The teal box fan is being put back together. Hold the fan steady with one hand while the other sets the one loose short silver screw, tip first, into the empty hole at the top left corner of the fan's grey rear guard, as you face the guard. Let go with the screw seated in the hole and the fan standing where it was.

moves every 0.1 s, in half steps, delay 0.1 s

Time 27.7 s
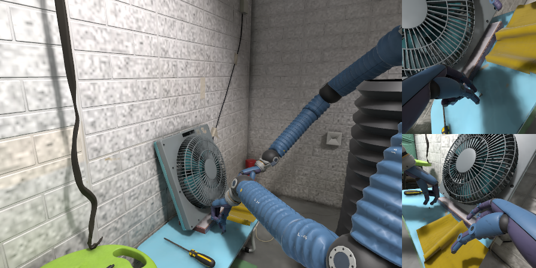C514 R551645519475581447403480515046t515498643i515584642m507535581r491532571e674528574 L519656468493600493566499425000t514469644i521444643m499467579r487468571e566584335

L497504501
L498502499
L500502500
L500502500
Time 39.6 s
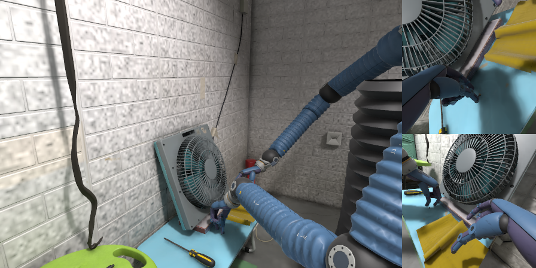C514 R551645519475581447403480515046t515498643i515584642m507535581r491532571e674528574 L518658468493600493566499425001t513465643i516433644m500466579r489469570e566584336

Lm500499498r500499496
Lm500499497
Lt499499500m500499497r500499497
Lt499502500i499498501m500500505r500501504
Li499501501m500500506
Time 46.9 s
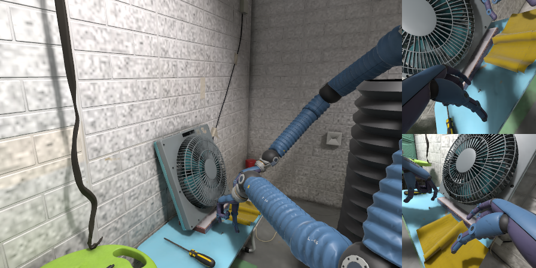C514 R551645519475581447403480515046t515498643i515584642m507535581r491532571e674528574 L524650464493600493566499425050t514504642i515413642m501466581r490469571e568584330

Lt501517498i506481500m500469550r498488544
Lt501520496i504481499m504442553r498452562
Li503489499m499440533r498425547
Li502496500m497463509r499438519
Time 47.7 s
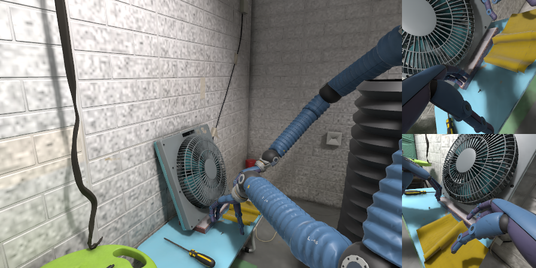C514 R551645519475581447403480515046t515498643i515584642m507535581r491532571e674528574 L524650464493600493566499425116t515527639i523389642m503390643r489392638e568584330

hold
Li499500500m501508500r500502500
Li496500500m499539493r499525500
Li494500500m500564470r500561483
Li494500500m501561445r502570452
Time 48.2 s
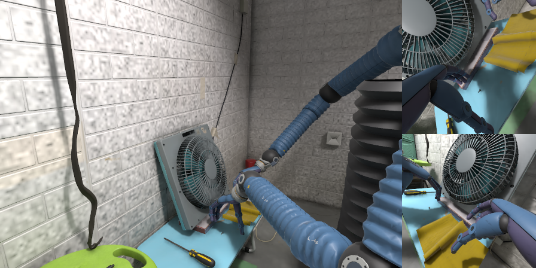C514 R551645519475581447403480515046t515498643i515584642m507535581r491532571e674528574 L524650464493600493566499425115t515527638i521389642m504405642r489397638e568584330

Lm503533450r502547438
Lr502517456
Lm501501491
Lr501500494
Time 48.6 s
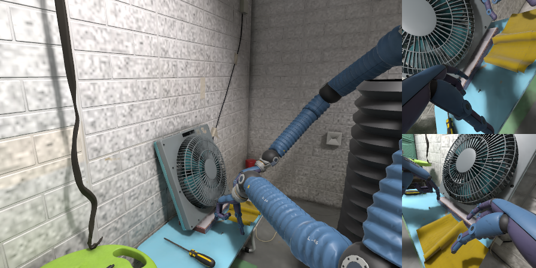C514 R551645519475581447403480515046t515498643i515584642m507535581r491532571e674528574 L524650464493600493566499425085t515528638i515389642m506465584r491468576e568584330

hold
hold
Lt500493503i500502500
Lt500489503i500505500
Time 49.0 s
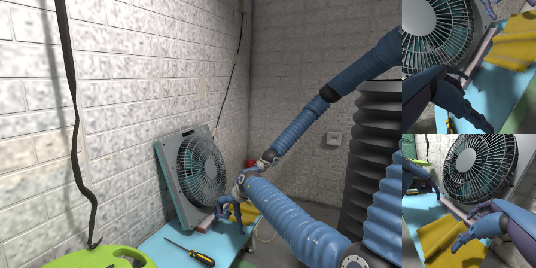C514 R551645519475581447403480515046t515498643i515584642m507535581r491532571e674528574 L524650464493600493566499425085t515527638i515389642m507465581r492468570e568584330

Lt500488502i500508500
Lt500492503i500510500
Lt500491500i500510500
Lt500491500i500510500
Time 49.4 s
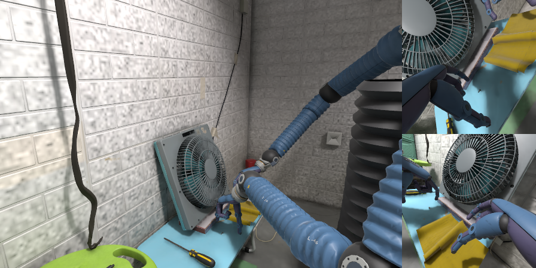C514 R551645519475581447403480515046t515498643i515584642m507535581r491532571e674528574 L524650464493600493566499425066t515514643i515400642m507465581r492468570e568584330

Lt500495498i500510500
Lt500496500i500511500
Lt500494501i500511500
Li500511500
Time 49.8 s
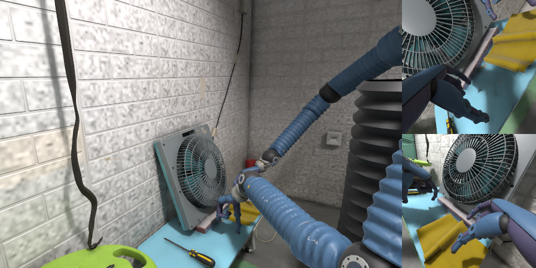C514 R551645519475581447403480515046t515498643i515584642m507535581r491532571e674528574 L524650464493600493566499425053t515508645i515414642m507465581r492468570e568584330

Lt500493499i500510500
Lt500495500i500510500
Lt500493501i500505500
Lt500491501i500504500
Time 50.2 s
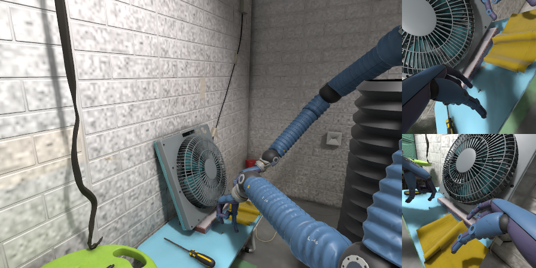C514 R551645519475581447403480515046t515498643i515584642m507535581r491532571e674528574 L524650464493600493566499425037t515498643i515427642m507465581r492468570e568584330

Lt500499500m500501499
Lt499501500i500503500m500501498r500500499
Lt499498500i499500500m500501500r500501500
Lt499495501
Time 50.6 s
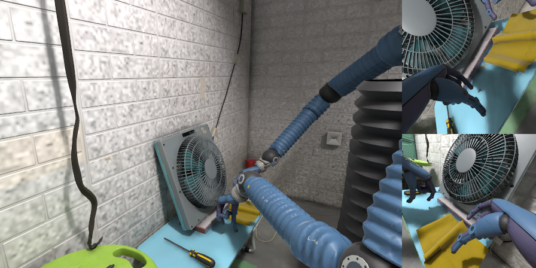C514 R551645519475581447403480515046t515498643i515584642m507535581r491532571e674528574 L524650464493600493566499425033t516496644i515430642m507465580r492468570e568584330

Li500499500r500500501
Lt499496500
Lt499497500
Lt499496500
Lt499499500i500501500m500501499r500500499
Lm500501498r500500498
Lt499498500i500500499m500501500r499500500
Lt499499500i500501499m500501500r499500500
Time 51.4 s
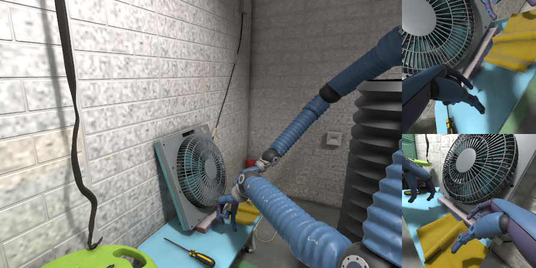C514 R551645519475581447403480515046t515498643i515584642m507535581r491532571e674528574 L524650464493600493566499425029t515491644i515430642m506464580r491469570e568584330

Li500501500m500501499
Li500500501m500502500r501500501
L497500501t500495500i500503500
L495502503t500491500i500507500
L492502504t500488500i500510500
L492502504t499488500i500510500
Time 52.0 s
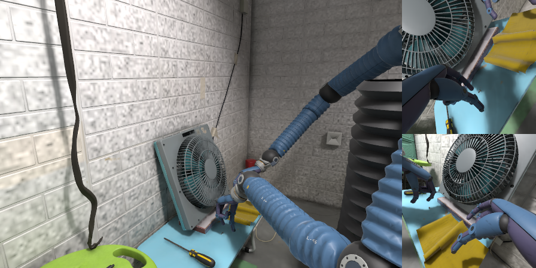C514 R551645519475581447403480515046t515498643i515584642m507535581r491532571e674528574 L524650465493600493566499425020t516485644i515436642m506465580r492469571e568584330

L492502506t499489500i500505500
L490504505t499495500i500505500e489498509
L490504505t499499500i500501500
L491504503t499500500i500502499m500501500r500500499
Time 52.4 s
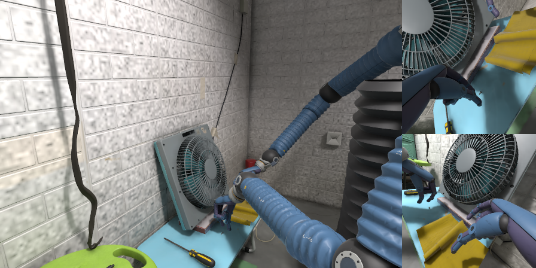C514 R551645519475581447403480515046t515498643i515584642m507535581r491532571e674528574 L522652466493600493566499425006t516475645i515443642m506465580r492469571e567584332

L492504504i500502500m500500501
L492506504t499500500i500501500
L492506504m500501500
L492506504t499499499i500501499m500501499r500500499
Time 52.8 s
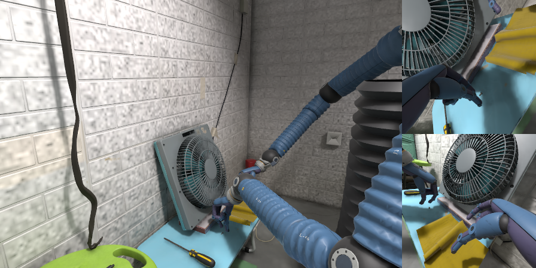C514 R551645519475581447403480515046t515498643i515584642m507535581r491532571e674528574 L520654467493600493566499425006t516476645i515444642m506465580r492469570e566584333

L495508503
L495508503m500500499r499500499
L495508503
L497508501t499500499i500501500r500500499
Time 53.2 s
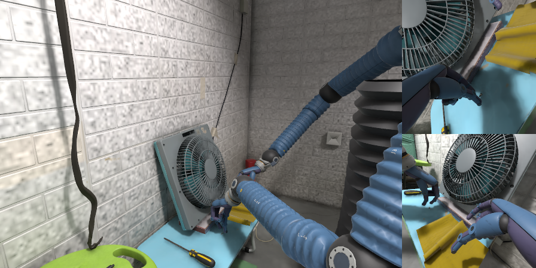C514 R551645519475581447403480515046t515498643i515584642m507535581r491532571e674528574 L518656468493600493566499425004t516474644i516445641m506465579r491469569e566584335

L500508500t499499499i500499500m500501502r500500502
L500504500t499499499m500501501r500500501
L498500499m500501502r500500502
Lt499500499m500501501r500500499
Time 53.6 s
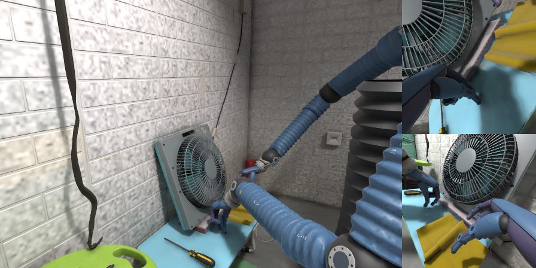C514 R551645519475581447403480515046t515498643i515584642m507535581r491532571e674528574 L518658468493600493566499425002t517471644i516444641m506465580r491469570e566584336

Lt498501499i499501501r500500501
Lm500501501
Lt499499498i499500500r500500501
Lt499495498i500503499
Lt499495498i500506500
Lt498497498i500505500
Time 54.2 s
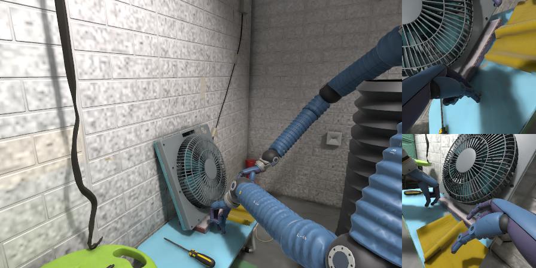C514 R551645519475581447403480515046t515498643i515584642m507535581r491532571e674528574 L518658468493600493566499425000t517465644i515445642m506465581r491469571e566584336

Lt498500499i500505500
Li500506499
Li500507499
Lt499500499i501503498r500500499
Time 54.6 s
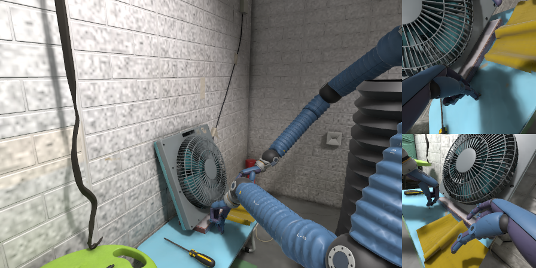C514 R551645519475581447403480515046t515498643i515584642m507535581r491532571e674528574 L518658468493600493566499425000t517461643i515449643m506466581r491469571e566584336

Li501503498m500500499r500500498
Lm500500498
hold
L501502498r500500499
L501506498
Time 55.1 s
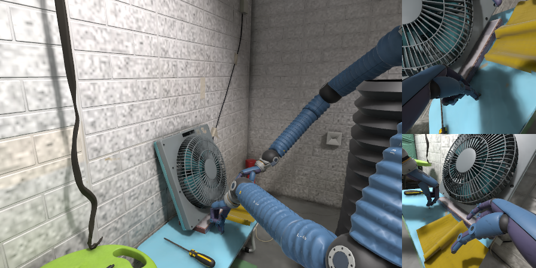C514 R551645519475581447403480515046t515498643i515584642m507535581r491532571e674528574 L518658468493600493566499425000t517461643i515449643m506465581r491469569e566584336

L501506498
L501504498499502502500i501503499m499500498
L502502501499512504500t499501499
L505500504496524507500i500503499
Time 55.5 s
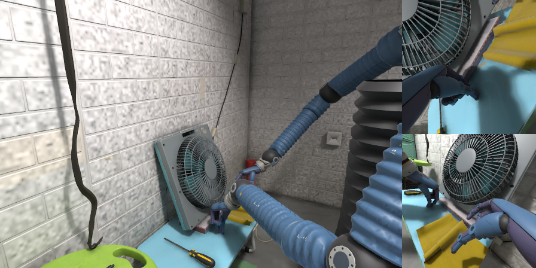C514 R551645519475581447403480515046t515498643i515584642m507535581r491532571e674528574 L518660468492599493565500424000t517461643i516449643m506465580r491469568e566585336

L505498504493530508500
L505496504493534508500m501501499
L506498502495536509500t498500499
L506498502497536510500m501501498e454472492
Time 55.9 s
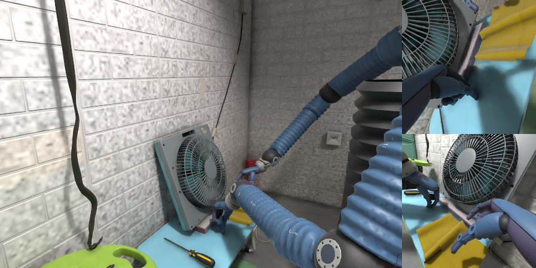C514 R551645519475581447403480515046t515498643i515584642m507535581r491532571e674528574 L519660469484598491546499411000t517461643i515449643m506465580r491469568e560581335

L506498502498536508500t498500500i500504499
L504498499498536508500
L506498500498536508500
L504496499498536508500
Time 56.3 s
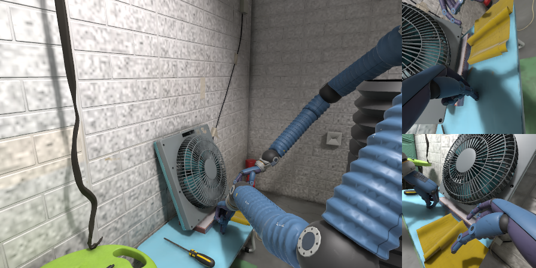C514 R551645519475581447403480515046t515498643i515584642m507535581r491532571e674528574 L519660470475597494521499402000t516462643i515450643m506466579r491469568e551575333

L504496499500536506500
L504498499500536506500
L504498499501536504500
L505496497501536504500
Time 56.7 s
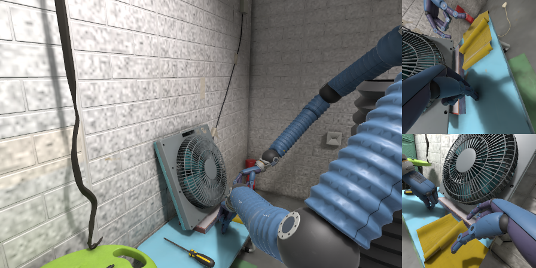C514 R551645519475581447403480515046t515498643i515584642m507535581r491532571e674528574 L520660470469595501494499400000t516462643i515450643m506466579r491469568e542569331

L503496497501536504500
L505498497501536503500
L506498496502534501500
L508496494500528500500
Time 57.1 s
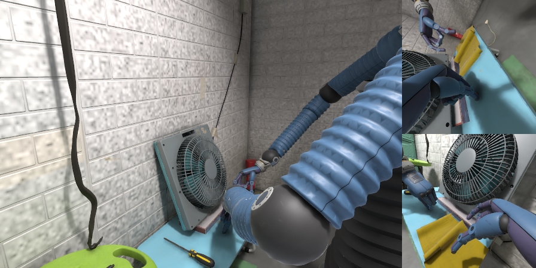C514 R551645519475581447403480515046t515498643i515584642m507535581r491532571e674528574 L521660470467594510468499405000t516462643i515451643m506466579r491469568e531559332

L516496490500516500500
L525498487500506500500
L530498485
L531496487
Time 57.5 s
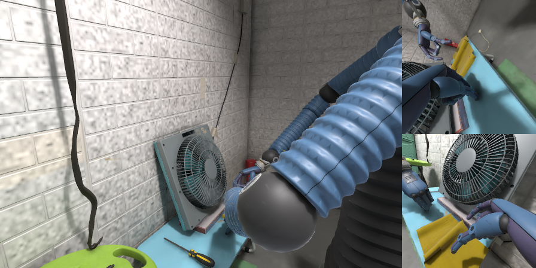C514 R551645519475581447403480515046t515498643i515584642m507535581r491532571e674528574 L525660468467594513458498409000t516462643i515450643m506466579r491469568e526554333

L531498487
L530496486
L530498485
L530498486
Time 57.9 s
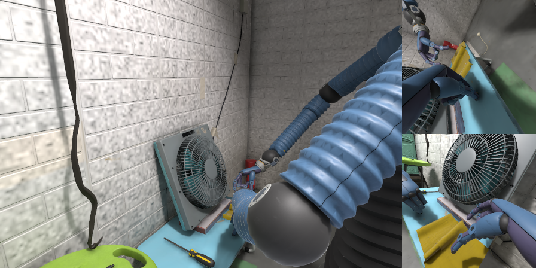C514 R551645519475581447403480515046t515498643i515584642m507535581r491532571e674528574 L531660465468594513458498409000t516462643i515450643m506466579r491469568e529556329

L530496486
L527498488500496500500
L519498493501482498500
L511496497499470496500
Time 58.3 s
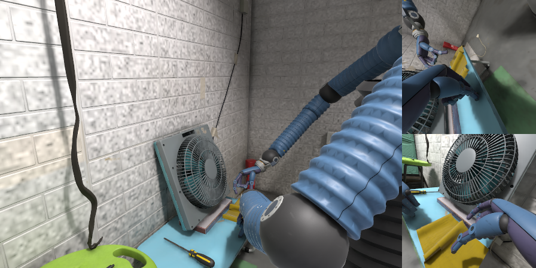C514 R551645519475581447403480515046t515498643i515584642m507535581r491532571e674528574 L537660463468594512461499408000t516462643i515450643m506466579r491469568e533559325

L507496498499464497500
L504496499499464497500e563548495
L504498499499462496500
L502496501501462496500
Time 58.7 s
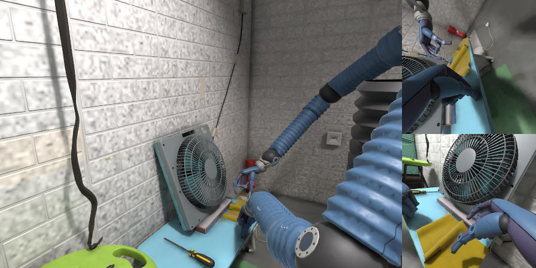C514 R551645519475581447403480515046t515498643i515584642m507535581r491532571e674528574 L538660462469595503486498401000t516462643i515450643m506466579r491469568e546569322

L504498499501464496500
L503498499500464494500
L504496499501464492500
L504496499502464492500e551530512
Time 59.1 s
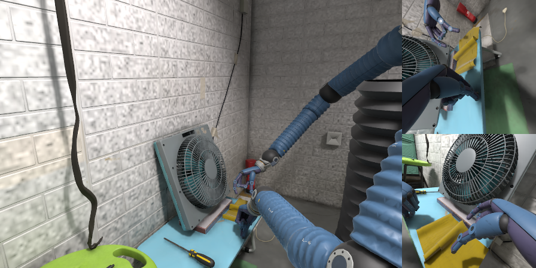C514 R551644519475581447403480515046t515498643i515584642m507535581r491532571e674528574 L539660462474597495513499401000t516462643i515450643m506466579r491469568e558577322

L504498501504464493500
L502498501504464493500
L504498501502464492500
L502496501505464491500
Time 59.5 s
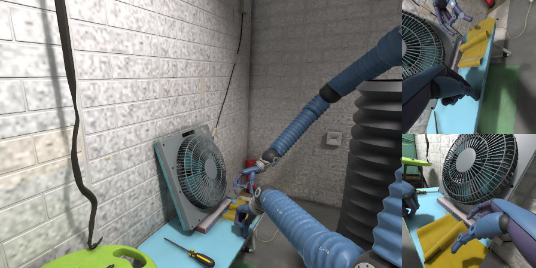C514 R551645519475581447403480515046t515498643i515584642m507535581r491532571e674528574 L540660462482598492539499408000t516462643i515450643m506466579r491469568e570583324

L502496501507466492500
L503496499507466492500e544520514
L503496499507464492500
L502496501507464492500
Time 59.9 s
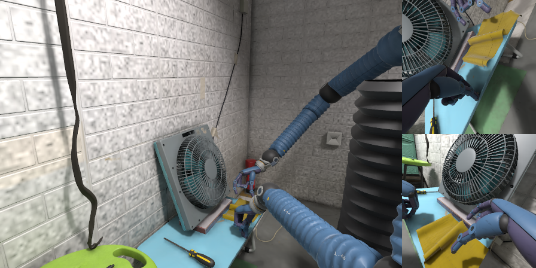C514 R551645519475581447403480515046t515498643i515584642m507535581r491532571e674528574 L541660462492599493562500421000t516462643i515450643m506466579r491469568e580588326

R501496498 L503498499508466494500
L504498501508468494500
L510498507506476496500
L512496516504486499500
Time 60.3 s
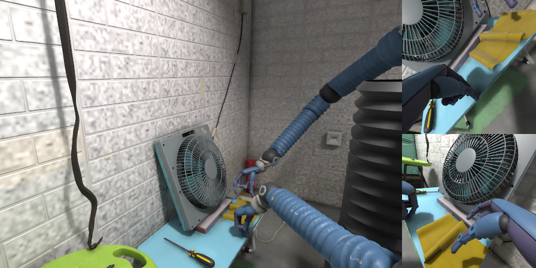C514 R551645519475581447403480515046t515498643i515584642m507535581r491532571e674528574 L542660463499600497579500439000t516462643i515450643m506466579r491469568e591592330

L513498519
L512496516
L507492511500500500500
L503488503
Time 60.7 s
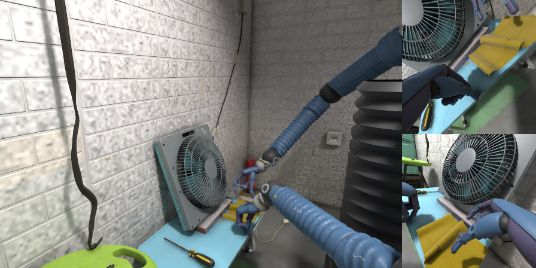C514 R551645519475581447403480515046t515498643i515584642m507535581r491532571e674528574 L545660466499600499581500442000t516462643i515450643m506466579r491469568e596594334

L500486500e489498501
L501488498
hold
hold
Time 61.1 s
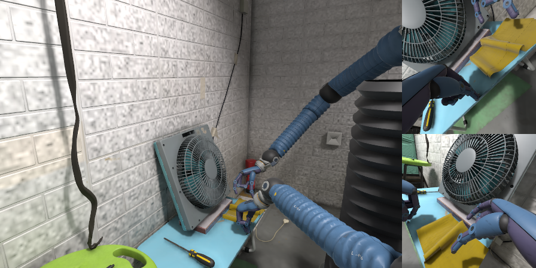C514 R551645519475581447403480515046t515498643i515584642m507535581r491532571e674528574 L545658467499600499581500442000t516462643i515450643m506466579r491469568e595594334

L500496500
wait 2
Le470492497
Le442484492
Le432480491
Le433478493
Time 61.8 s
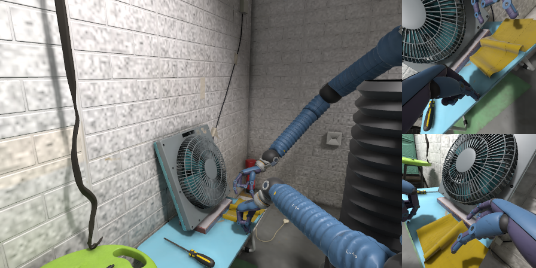C514 R551644519475581447403480515046t515498643i515584642m507535581r491532571e674528574 L545658467498600498581500442000t516462643i515450643m506466579r491469568e589592333

Le432476495
L500496500499500502500e447482502
L504496501496496511500t498503500i500500499m500500499r500500501e482496509
L508496502493492521500t498508501i500497499m500500501r500500502
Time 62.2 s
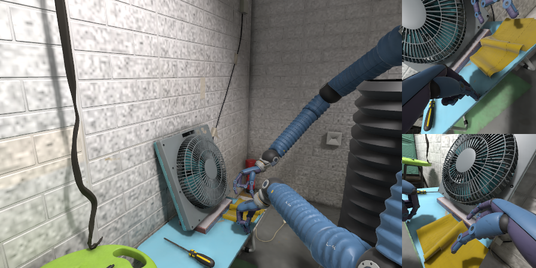C514 R551645519475581447403480515046t515498643i515584642m507535581r491532571e674528574 L545658467498600498581501442000t516462643i515450643m506466579r491469568e576588331

L510496503493490527500t498510501i500495499
L509500505492490531500t499509501i501496500
L509502505491490533500
L509500505492490531500i500499500
